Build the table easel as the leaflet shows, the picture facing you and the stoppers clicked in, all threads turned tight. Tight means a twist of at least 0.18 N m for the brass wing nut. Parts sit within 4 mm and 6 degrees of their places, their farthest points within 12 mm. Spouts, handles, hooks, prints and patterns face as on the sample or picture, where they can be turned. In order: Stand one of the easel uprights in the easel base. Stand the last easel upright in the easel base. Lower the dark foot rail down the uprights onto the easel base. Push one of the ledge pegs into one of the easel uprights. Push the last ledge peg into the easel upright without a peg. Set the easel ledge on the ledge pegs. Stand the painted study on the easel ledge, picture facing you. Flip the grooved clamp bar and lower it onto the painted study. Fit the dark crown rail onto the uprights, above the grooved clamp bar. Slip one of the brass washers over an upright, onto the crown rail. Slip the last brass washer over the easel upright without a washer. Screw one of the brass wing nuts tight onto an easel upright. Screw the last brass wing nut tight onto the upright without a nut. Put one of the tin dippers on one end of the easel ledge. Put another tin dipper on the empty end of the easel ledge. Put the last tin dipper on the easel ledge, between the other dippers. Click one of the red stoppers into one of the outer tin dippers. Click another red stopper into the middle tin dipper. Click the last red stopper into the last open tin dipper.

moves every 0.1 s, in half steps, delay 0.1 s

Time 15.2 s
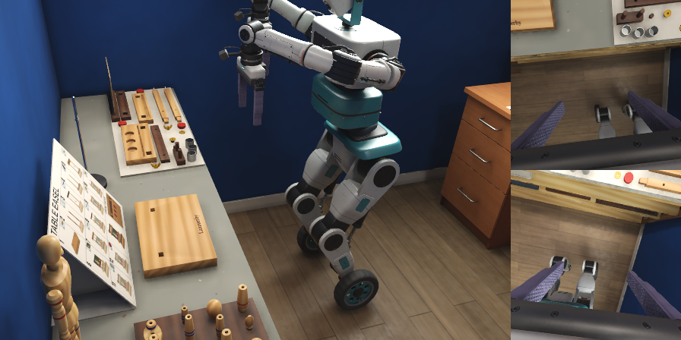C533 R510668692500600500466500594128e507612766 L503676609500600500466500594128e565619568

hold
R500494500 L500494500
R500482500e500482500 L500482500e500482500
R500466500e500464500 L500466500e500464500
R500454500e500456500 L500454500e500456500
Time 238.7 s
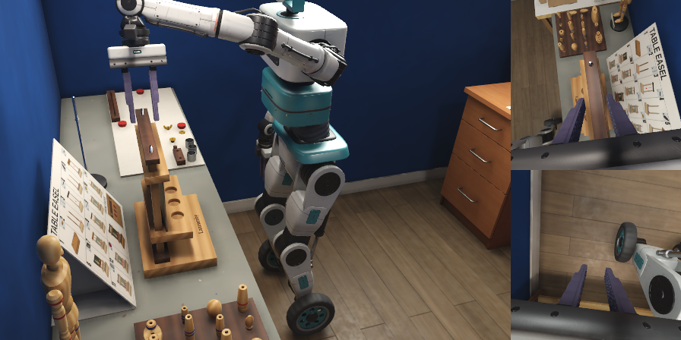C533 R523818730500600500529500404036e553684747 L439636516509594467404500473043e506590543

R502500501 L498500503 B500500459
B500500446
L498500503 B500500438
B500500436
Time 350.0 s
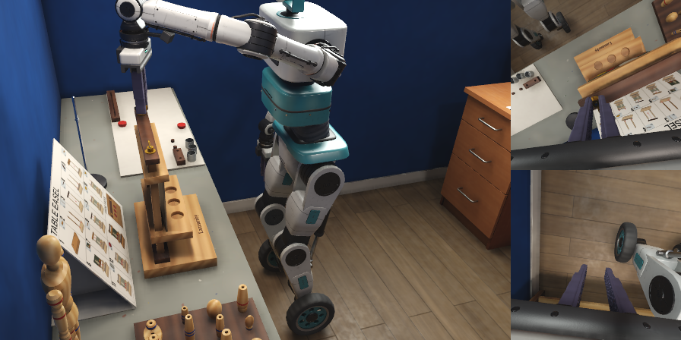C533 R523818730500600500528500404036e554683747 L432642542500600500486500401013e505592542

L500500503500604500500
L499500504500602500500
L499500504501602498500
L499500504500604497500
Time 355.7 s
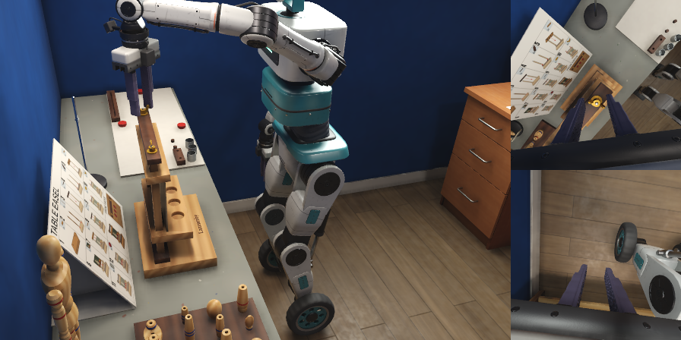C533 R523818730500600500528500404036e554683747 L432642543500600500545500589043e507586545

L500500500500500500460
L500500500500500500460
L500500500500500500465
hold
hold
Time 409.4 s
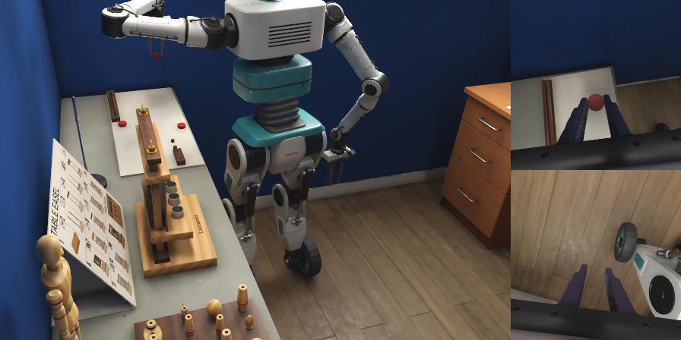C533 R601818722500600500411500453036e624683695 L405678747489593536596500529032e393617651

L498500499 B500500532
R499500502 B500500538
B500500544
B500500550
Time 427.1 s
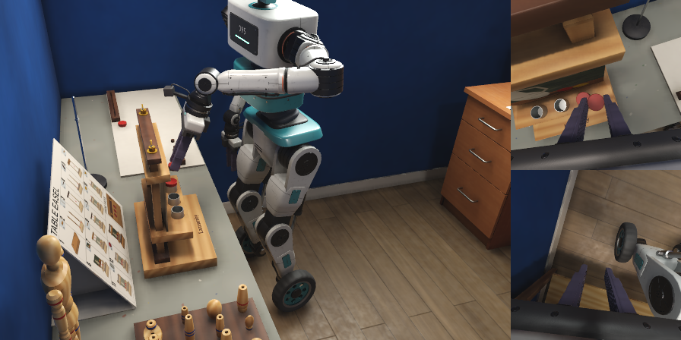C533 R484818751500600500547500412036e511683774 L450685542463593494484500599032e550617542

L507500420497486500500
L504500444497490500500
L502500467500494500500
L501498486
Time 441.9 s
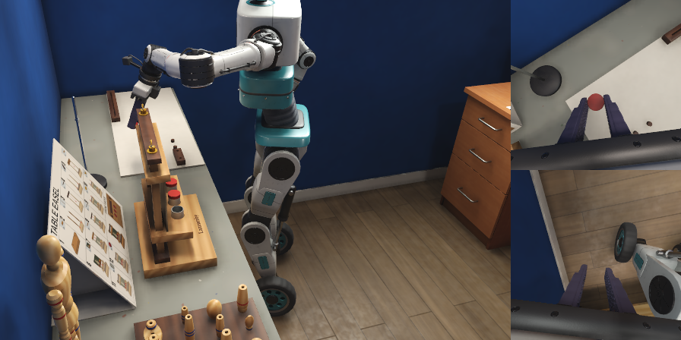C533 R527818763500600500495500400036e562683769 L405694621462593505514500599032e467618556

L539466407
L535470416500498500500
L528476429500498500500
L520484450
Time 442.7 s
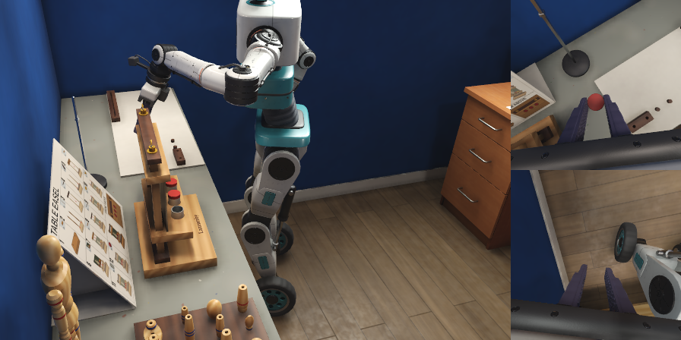C533 R527818763500600500495500400036e562683769 L416685596463593504512501599032e497623543

hold
L500500500 B500500504
B500500513
B500500527
L501500498 B500500541
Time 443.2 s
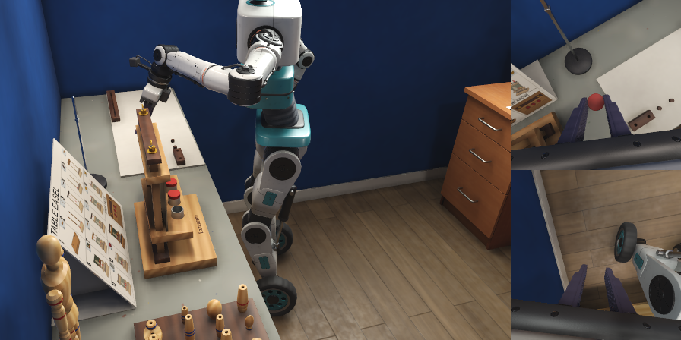C533 R525818763500600500498500400036e560683770 L418685593463593503509501600032e499623542

B500500553
R498500499 L501500498 B500500562
B500500568
B500500570
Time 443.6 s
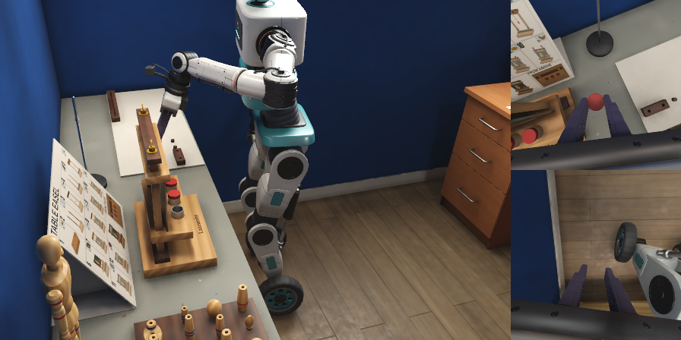C533 R513818762500600500513500401036e546683774 L432685578463593497495501600032e521623539

B500500570
B500500568
R499500502 B500500562
B500500553
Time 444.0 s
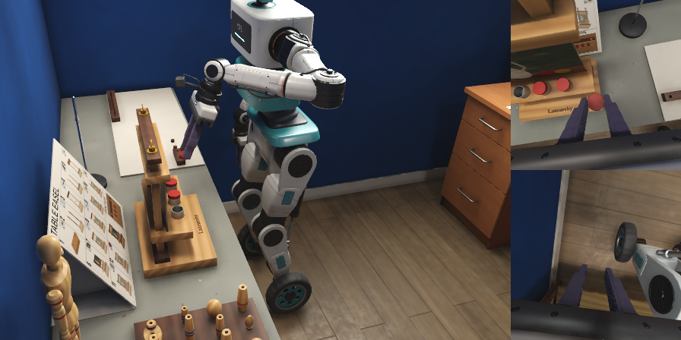C533 R493818755500600500536500407036e525683775 L459685557464593489471500596032e551624541

B500500541
B500500528
R502500501 B500500514
L497500500
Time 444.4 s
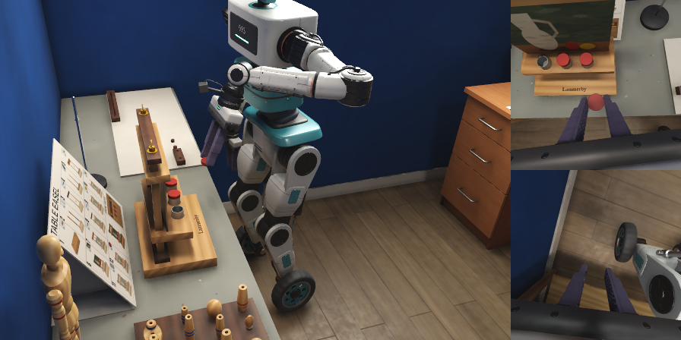C533 R484818751500600500546500411036e512683774 L473685550466593485460500592032e569624545

hold
hold
hold
L500500497
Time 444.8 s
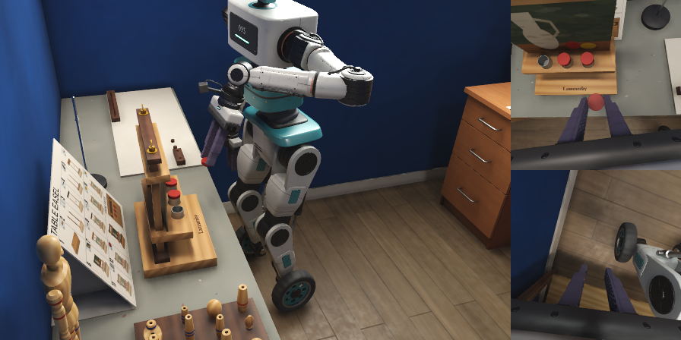C533 R484818751500600500546500411036e511683774 L473685550466593484460501592032e569623545

L496500489
L491500478
L484500458
L476500435
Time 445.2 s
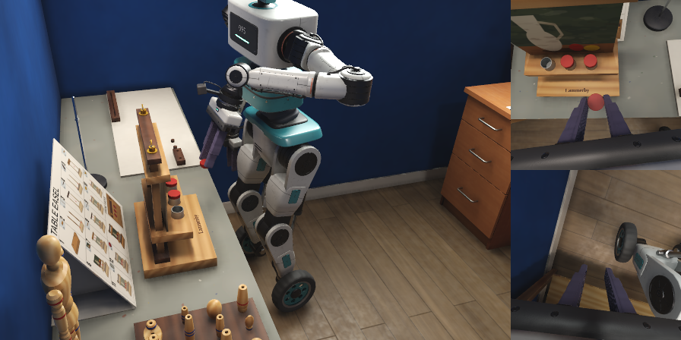C533 R484818751500600500546500411036e511683774 L471685547466593485460501592032e569623545

L468500419
L465500409
L464500407499498502500
L464500407
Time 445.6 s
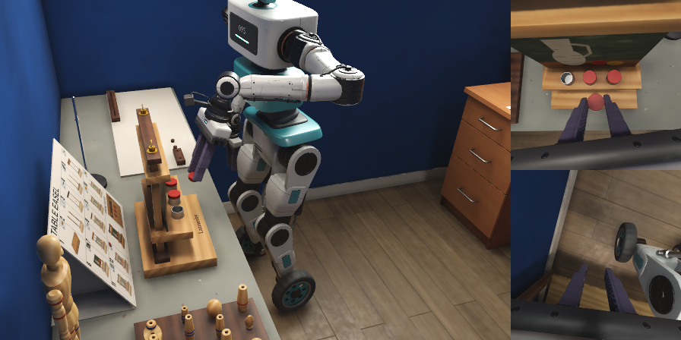C533 R484818751500600500546500411036e511683774 L464685528466593485460500592032e563622543

L468500415
L472500427
L481500449
L490500470
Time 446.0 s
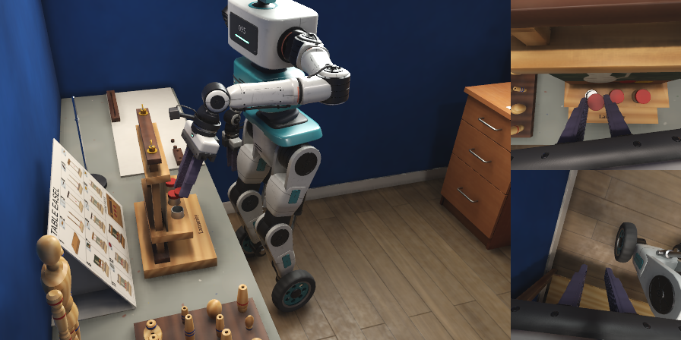C533 R484818751500600500546500411036e511683774 L458685511466593485460500591032e554621542

L495500486
hold
hold
hold
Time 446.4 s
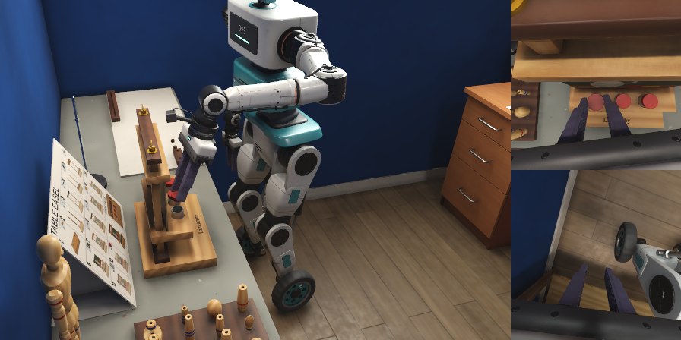C533 R484818751500600500546500411036e511683774 L457685508466593484459500591032e552621542

hold
hold
hold
L499500502
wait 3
L500508500e497492500
L497518500e497494500
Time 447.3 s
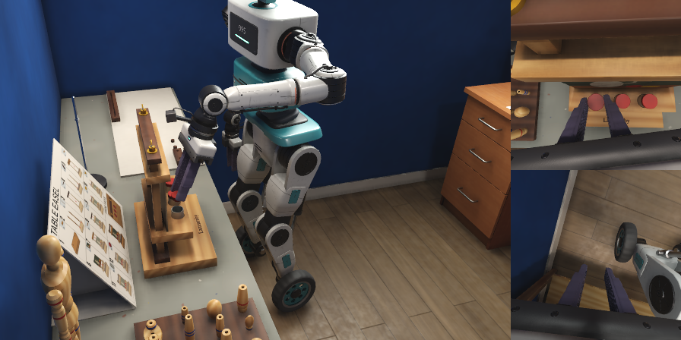C533 R484818751500600500546500411036e511683774 L457685508466593484459500591032e552621542

L496526499e496504499
L497532500
L498526499
L500520500
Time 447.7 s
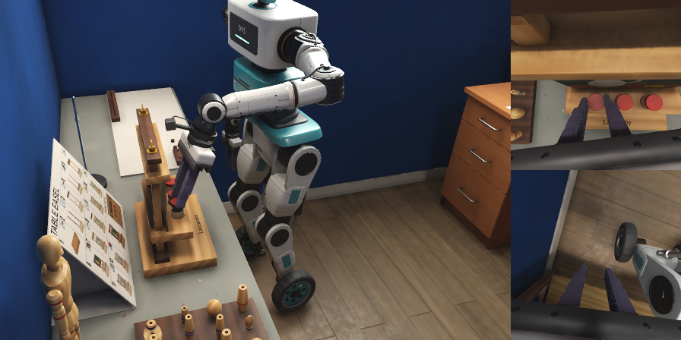C533 R484818751500600500546500411036e511683774 L456691508466593484459500591032e551621542

L502520501501500498500
L503522500
L504524498502500497500
L507534500
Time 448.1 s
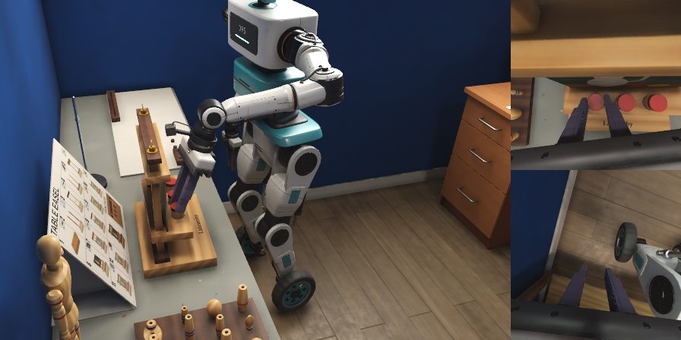C533 R484818751500600500546500411036e511683774 L456694508465593484459500591032e550622541

L507540500502500494500
L508544499503500492500
hold
hold
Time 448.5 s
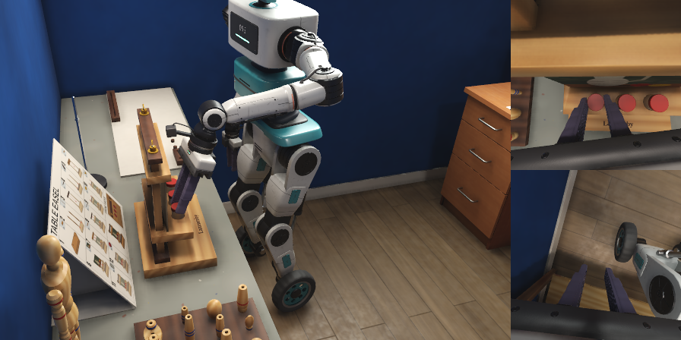C533 R484818751500600499546500411036e511683774 L456695508466593484459500591032e550623541

L507536500
L507532500
L504524501502500494500
L504516501502500497500
L502506501
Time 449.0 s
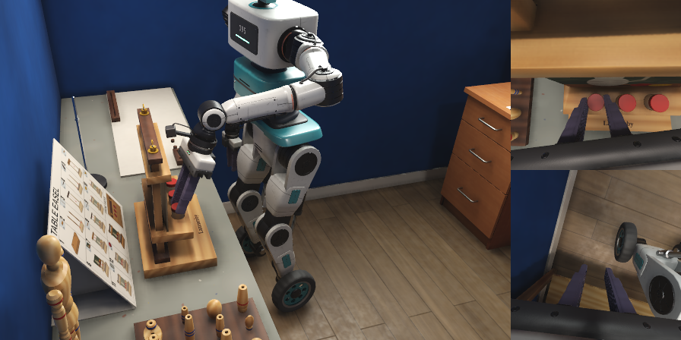C533 R484818751500600500546500411036e511683774 L456695508466593484459501591032e550623541

L502498501501500498500
L499492502500500500500
L499488502
L499488502
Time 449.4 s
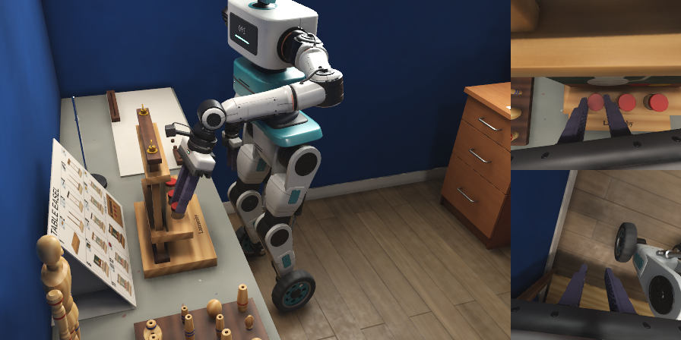C533 R484817751500600500546500411036e511683774 L456694508466593485459500591032e550623541

hold
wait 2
L502502501
L502506501
L502508501
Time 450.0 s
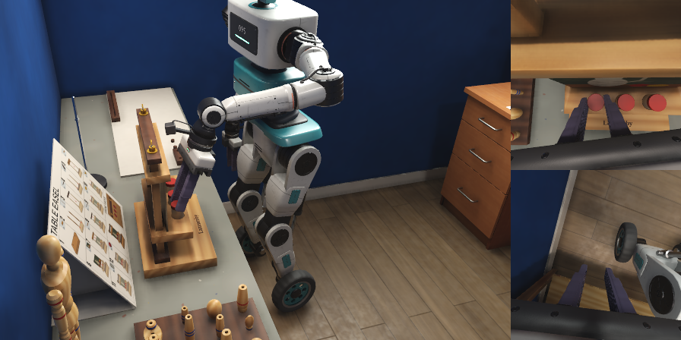C533 R484817751500600500546500411036e511683774 L456693508466593484459500591032e550622541

L502508501501500498513
L500506503
hold
hold
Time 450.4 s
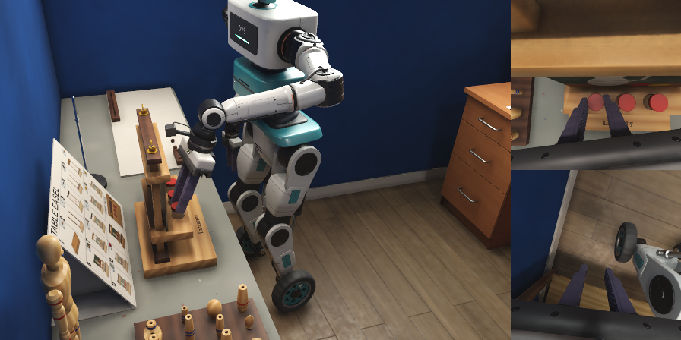C533 R484817751500600500546500411036e511683774 L456694508466593485459500591035e550622541

L501498498
L503492500
L506482502
L507462510499502502500
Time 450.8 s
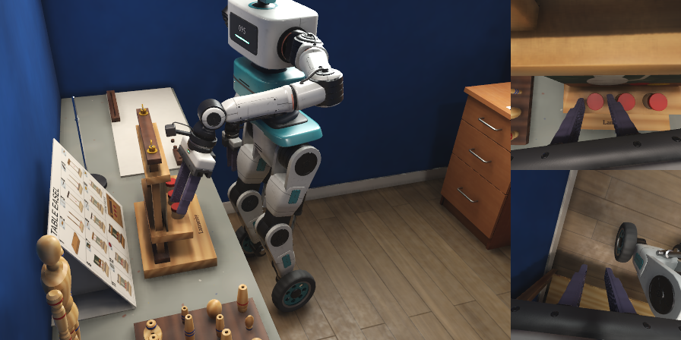C533 R484818751500600500546500411036e511683774 L456694508466593485459500591045e550622541

L507444520499506502500
L502428534500510500500
L497418545500512500500
L490416547500512500500
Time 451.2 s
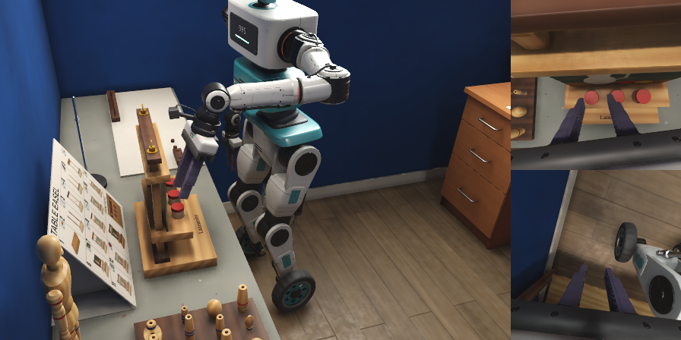C533 R484817751500600500546500411036e511683774 L458682513465593486463500593045e554620542

L487422545501512498500e489474502
L481434533501510498500e479470502
L479448519500506500500
L478466503500504500500
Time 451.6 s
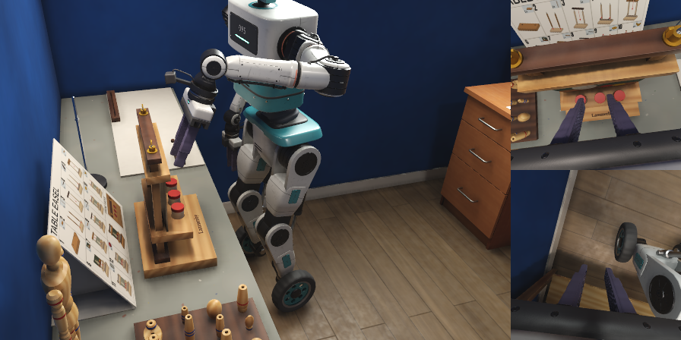C533 R484818751500600500546500411036e511683774 L455665522464593489471501596045e552615542

L478478496
L482492494
L485498497
L490500497
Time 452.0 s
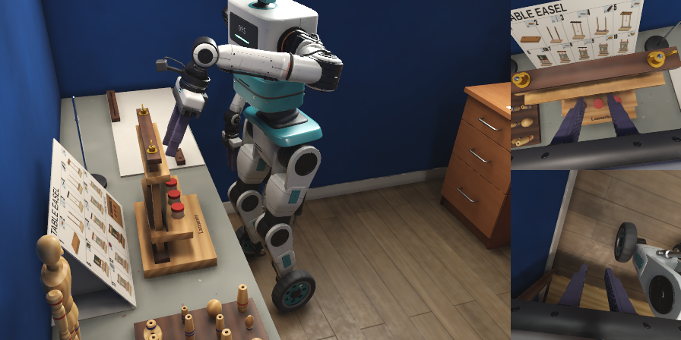C533 R484818751500600500546500411036e511683774 L450659522464593489473501596045e547613542

L494500498
hold
hold
L500500500
L503500500
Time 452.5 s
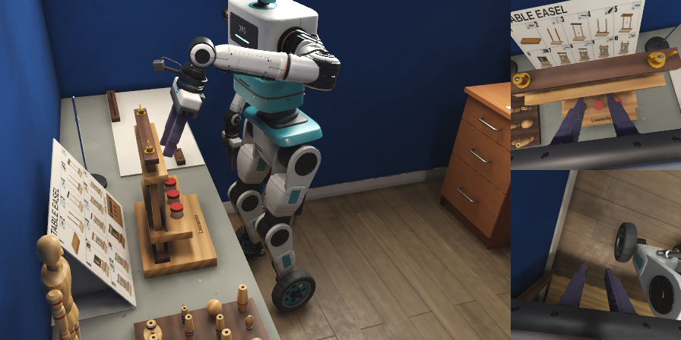C533 R484818751500600500546500411036e511683774 L449659522464593489473500596045e546612542

L510500503
L518500506
L536498509
L551494512
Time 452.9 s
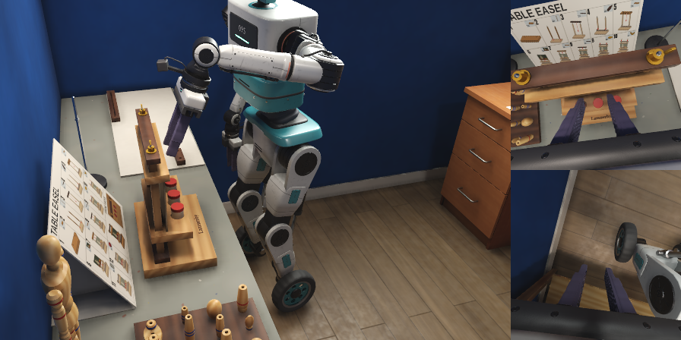C533 R484818751500600500546500411036e511683774 L452659523464593489473501596045e548613542

L567492517
L578490523
L576490521
L566492519
